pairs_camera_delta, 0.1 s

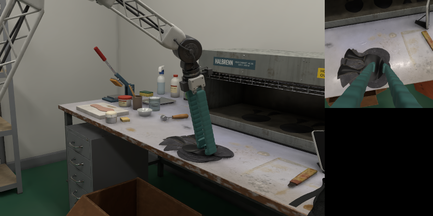R 177 153 1335, 22 89 41, 41 30 -86, 38. Camera 1244, 2 -97 -23

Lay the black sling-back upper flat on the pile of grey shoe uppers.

position x=-6 y=-22 z=-11 grip=+18
